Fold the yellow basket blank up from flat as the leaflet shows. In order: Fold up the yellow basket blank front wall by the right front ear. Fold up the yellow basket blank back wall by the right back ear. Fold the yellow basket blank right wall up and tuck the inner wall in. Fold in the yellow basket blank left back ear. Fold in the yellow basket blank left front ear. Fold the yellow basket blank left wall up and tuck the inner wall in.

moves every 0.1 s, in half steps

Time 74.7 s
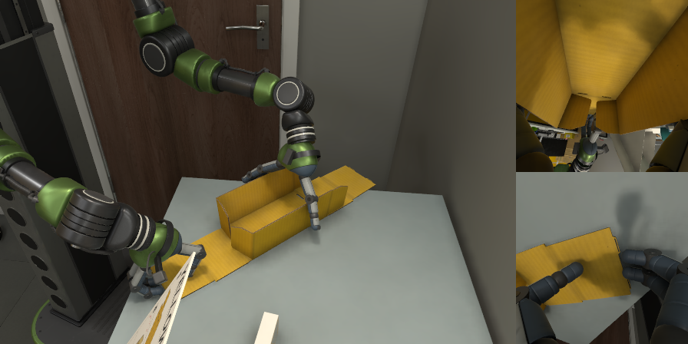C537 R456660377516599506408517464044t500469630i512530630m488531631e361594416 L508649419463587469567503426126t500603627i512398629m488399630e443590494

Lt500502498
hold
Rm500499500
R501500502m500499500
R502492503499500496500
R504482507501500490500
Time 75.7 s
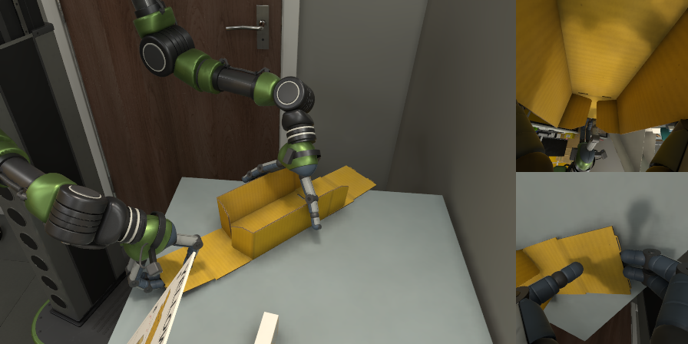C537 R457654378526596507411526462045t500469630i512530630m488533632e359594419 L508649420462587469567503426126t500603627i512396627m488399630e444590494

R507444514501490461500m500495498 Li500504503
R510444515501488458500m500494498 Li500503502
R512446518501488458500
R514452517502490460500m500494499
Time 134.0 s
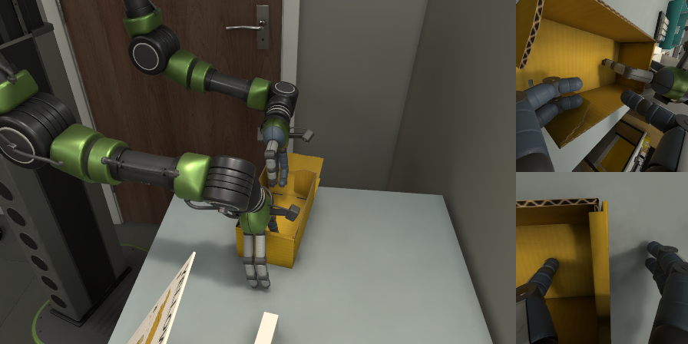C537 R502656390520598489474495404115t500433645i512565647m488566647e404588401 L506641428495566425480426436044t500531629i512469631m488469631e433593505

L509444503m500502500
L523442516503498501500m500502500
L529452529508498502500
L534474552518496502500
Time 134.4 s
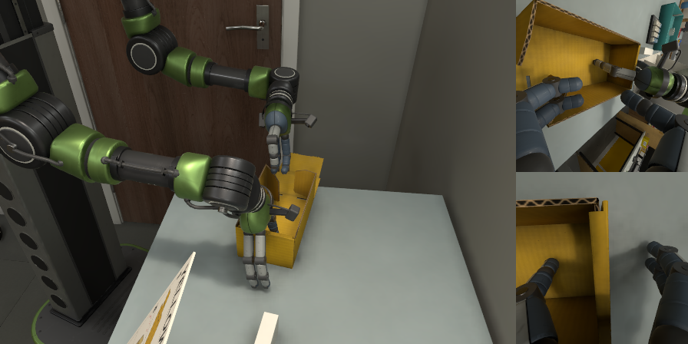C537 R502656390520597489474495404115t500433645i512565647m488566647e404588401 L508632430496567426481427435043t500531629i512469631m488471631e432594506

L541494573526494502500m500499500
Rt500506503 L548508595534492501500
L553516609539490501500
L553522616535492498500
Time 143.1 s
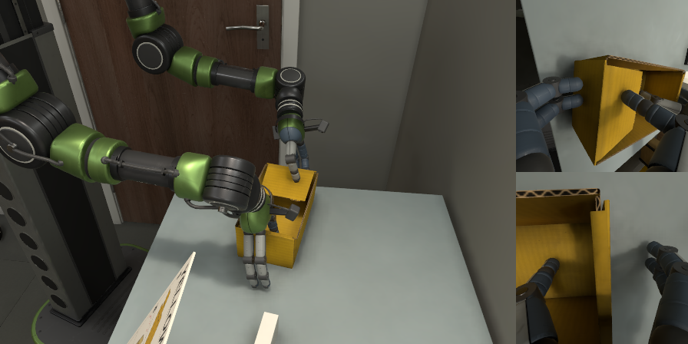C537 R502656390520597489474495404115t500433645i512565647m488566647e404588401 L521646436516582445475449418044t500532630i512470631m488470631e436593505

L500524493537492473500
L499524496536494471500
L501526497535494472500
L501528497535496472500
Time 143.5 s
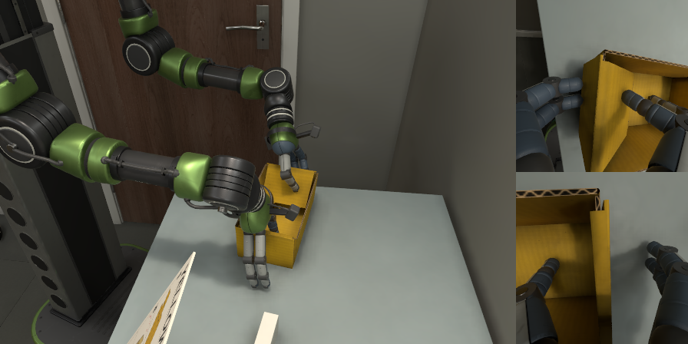C537 R502656390520597489474495404115t500433645i512565647m488566647e404588401 L521650436532588464472472408044t500532630i512470631m488470631e430594505

L501528497535496472500
L501524497532498476500
Rt500506503 L502520499529498478500t500499500
L502516499521498484500
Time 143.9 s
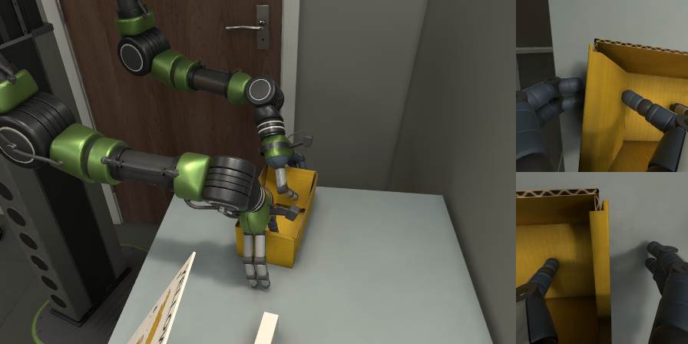C537 R502656390520597489474495404115t500433646i512565647m488566647e404588401 L521653436545587481471494405044t500532630i512470631m488470631e427594505

L503512501516500487500
hold
Rt500507502
hold
hold
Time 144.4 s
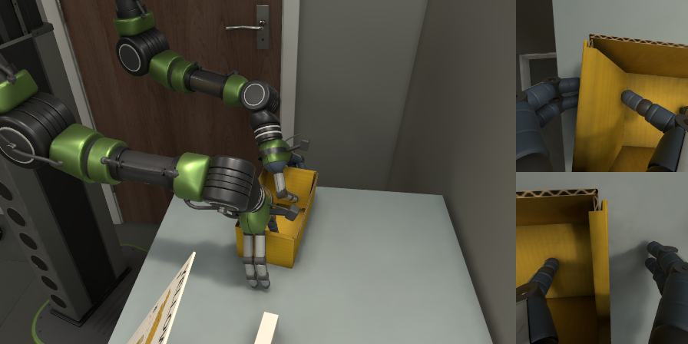C537 R502656390520597490474495404115t500433646i512565647m488566647e404588401 L521654436548586485470500404044t500531630i512470631m488470631e426594505

Rt500507502 L501504502i500505500m500506500
Rt500507502 L502504503
L503504505498500501500i500505500
L503504505i500505500m500506500
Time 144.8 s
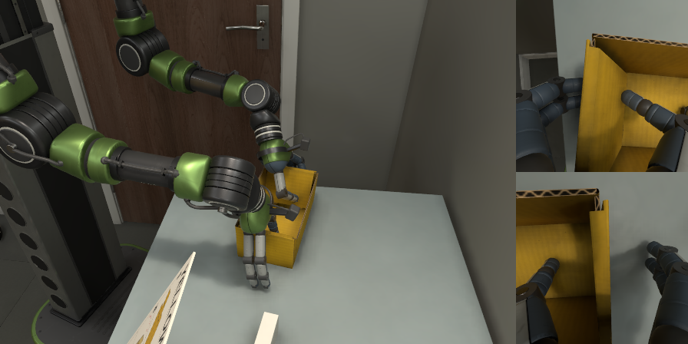C537 R502656390520597490474495404115t500433645i512565647m488566647e404588401 L521654436548586485470499404039t500531630i512475631m488476631e426594505

L503504505497500502500i500505500m500506500
L503504505i500505500m500506500
Rt500507502 L504504507i500505500m500500499
L503504505498498501500i500505500
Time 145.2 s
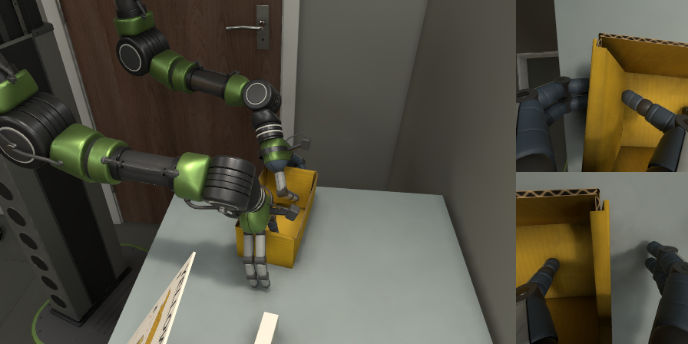C537 R502656390520597489474495404115t500433645i512565647m488566647e404588401 L521655437547587484470498404034t500531630i512480631m488479631e426594505

L503504505i500505500
L503502505496500501500i500502500
L503502505494500502500t500492497i500503498m500505498
L505500504489500502500t500485493i500508496m500511496
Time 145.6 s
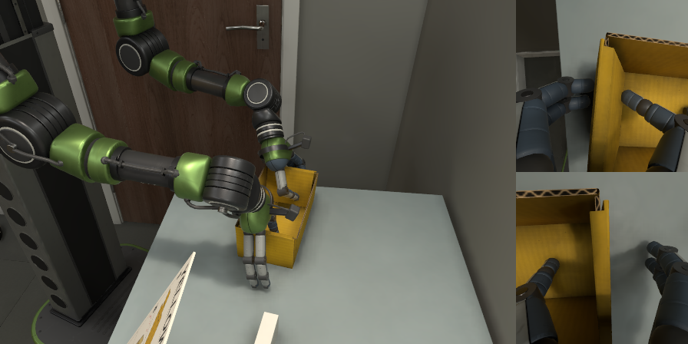C537 R502656390520597489474495404115t500433645i512565647m488566647e404588401 L522655438547586482471496404033t500531630i512483630m488479630e426594505

L504500502488500503500t500480489i500512493m500514494
Rt500508503 L504498502486500504500t500486493i500510495
L501496502486500504500t500487494i500513494m500511496
L501496502486500504500t500488495i500512495
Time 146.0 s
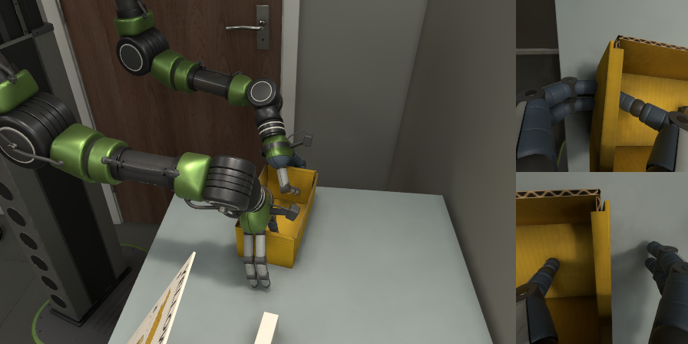C537 R502656390520598490474495404114t500434646i512565647m488566647e404588401 L522655438545586475471487405015t500519625i512488628m488486628e426594506

L500496500484500505500i500512495m500512496
Rt500507502 L500496500484500505500t500490496i500513494m500512495
L501494497484500505500i500513494m500512495
L499494496485502503500t500492497i500513494m500513495
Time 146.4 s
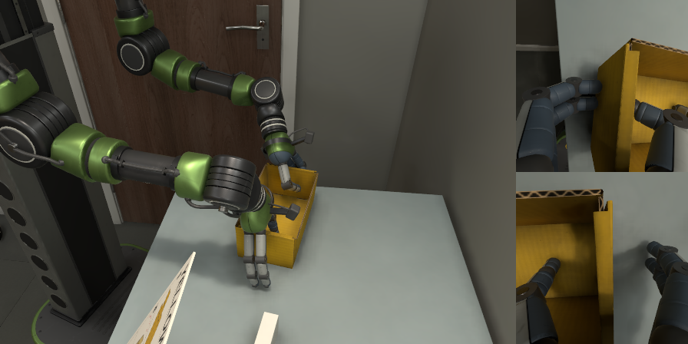C537 R502655390520598490474495404113t500435646i512565647m488566647e404588401 L522655439542585468472479406007t500515625i512492629m488489628e426594506

Rt500506502 L499494496485500503500t500492497i500513493m500514494
L499494496485500503500t500491496m500514493
Rt500505502
hold
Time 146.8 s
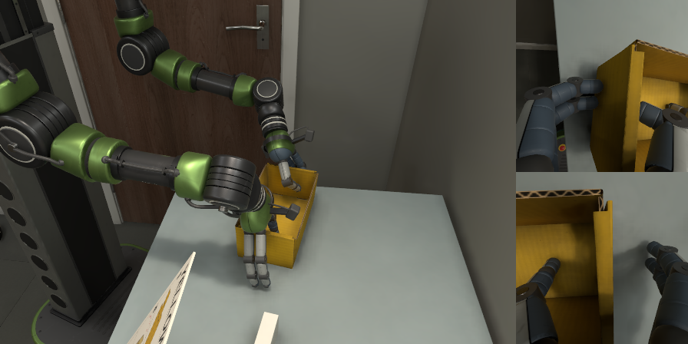C537 R502655390520598489474495404114t500434646i512565647m488566647e404588401 L522655439541583462472472408008t500516627i512492630m488489629e426594507

L500496493497500502500t500490494
Rt500505502
hold
Rt500505502
L500496493500500500500t500493496i500511493m500512493
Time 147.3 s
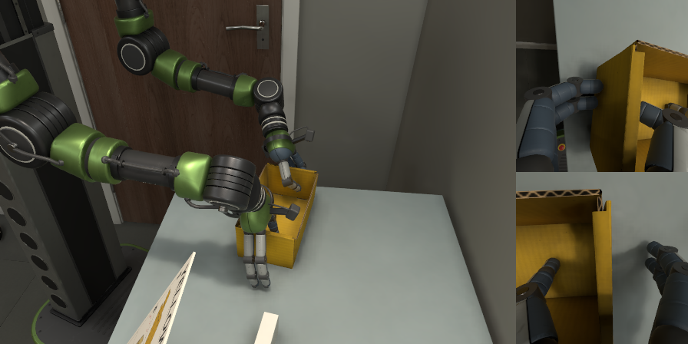C537 R502655390520597489474495404114t500434646i512565647m488566647e404588401 L522655439541583462472472408008t500516627i512492630m488489629e426594507

L500498493504500499500t500495498i500509494m500511494
Rt500505502 L500498493511500498500t500496499i500508495m500510495
L499500496518500495500t500497499m500509495
L499502496526500492500t500498499i500507495
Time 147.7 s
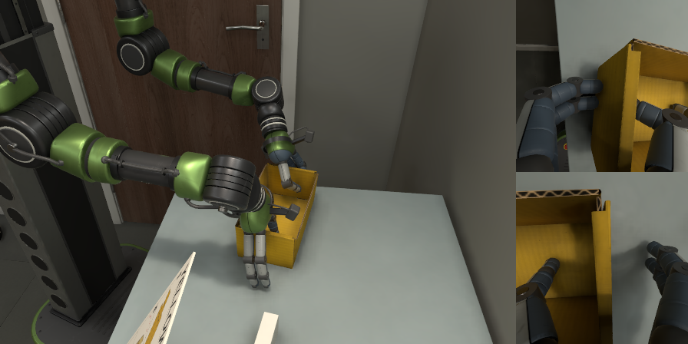C537 R502655390520597489474495404114t500434646i512565647m488566647e404588401 L522655439543585468472479406007t500516628i512493630m488490629e426594507

Rt500505502 L499506496532500491500t500499500
L501506497534500490500i500506496
L501506497534500490500m500506496
L501510497528500491500t500499500m500505497
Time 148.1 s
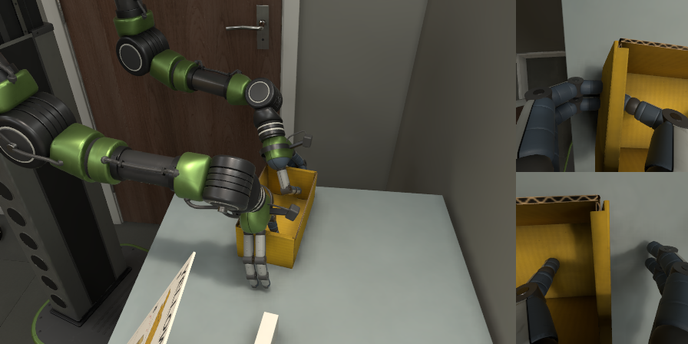C537 R502656390520597489474495404115t500433646i512565647m488566647e404588401 L523655440548586485471499404006t500516628i512493628m488493628e426594506

L499514498520500494500i500505498m500504498
L499520498512500497500
L499526498507500500500m500503499
L499532498i500504499m500502499
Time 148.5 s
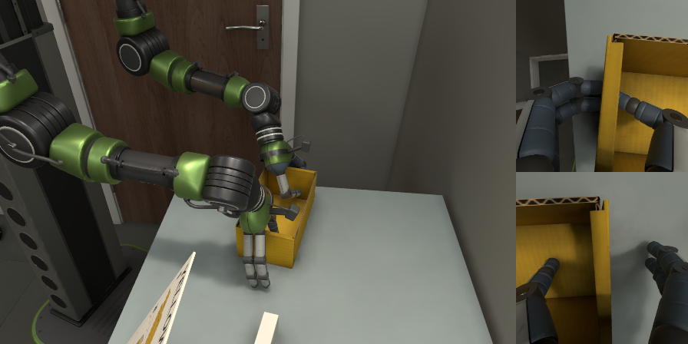C537 R502655390520597489474495404115t500433646i512565647m488566647e404588401 L523657440550586490471506404005t500516628i512494628m488494627e427594505

L499536498
L500538500t500497498i500503500m500501502
R494534502
Lm500501501
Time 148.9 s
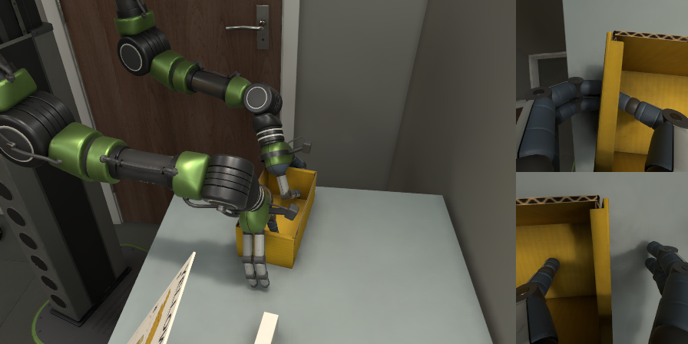C537 R501655390520597489473494404115t500433646i512565647m488566647e404588401 L523657440548587491471506404005t500516627i512493629m488493629e428594504

R496536501 L500534500
hold
hold
Rt500506501 L500516500t500498499i500503499
L501500497t500499500i500501500m500501500
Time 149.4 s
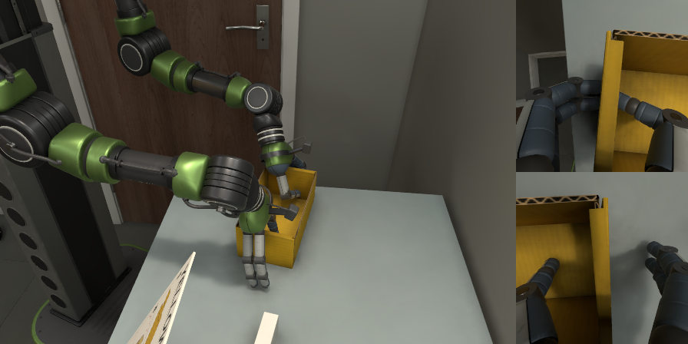C537 R501656390520597489473495404115t500433646i512565647m488566647e404588401 L522658440548587491471506405005t500516627i512493629m488493629e428594504

L501498497t500501500i500499500m500499500
Rt500506502 Lt500502500i500498500m500498500
L499500496496500498500t500504500i500497500m500497500
Rt500506503 L500500493493500500500t500505500i500496500m500496500
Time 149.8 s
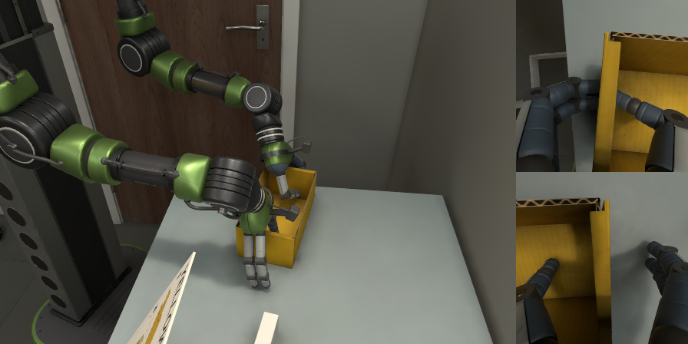C537 R502656390520597490474495404115t500433645i512565647m488566647e404588401 L522657440549587491471506405009t500517627i512491630m488491629e427594505

L499504491491500501500t500505501i500488500m500490501
L499506491491500501500t500502501i500487500m500489501
Rt500506503 L501512494i500491501
L501518497t500500501i500497500m500496500
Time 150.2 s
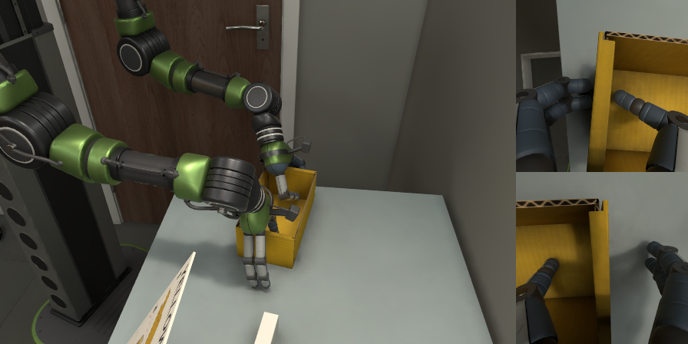C537 R502656390520597490474495404115t500433645i512565647m488566647e404588401 L522657438548587486470501404025t500522628i512478630m488480630e427594505

L502524499i500501500m500499500
L501528502i500501500
hold
hold
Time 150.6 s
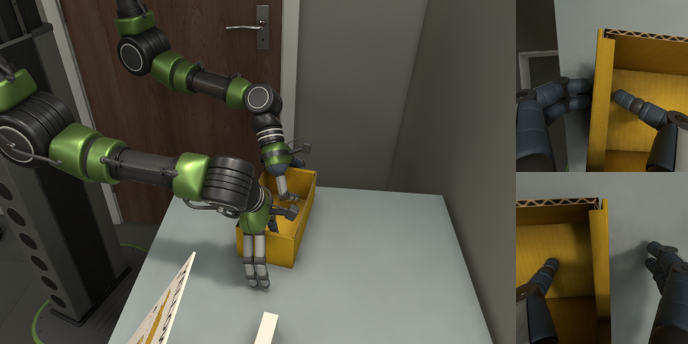C537 R502656390520597489473495404115t500433646i512565647m488566647e404588401 L522658438546587485470500404026t500522629i512479630m488479630e428594504

Rt500507502
hold
L503524501
hold
L503514501498500494500t500509500i500491500m500491500
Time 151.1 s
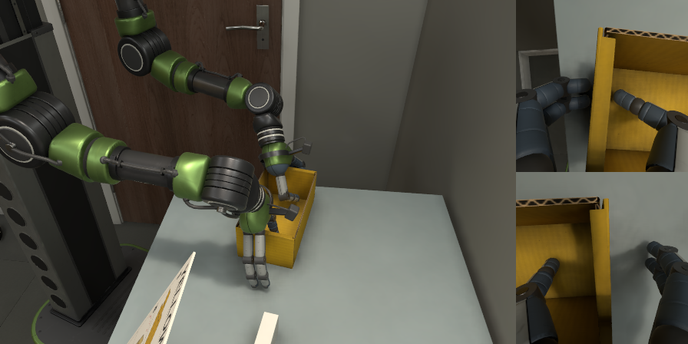C537 R502656390520597489473495404115t500433645i512565647m488566647e404588401 L521658438546588486470500404026t500522629i512479630m488479630e428594504

L501498502t500517509i500483509m500483509
L497476502t500516511i500485510m500485510
L495454503
R491524501 L491430504499498498500t500506505i500494505m500494505
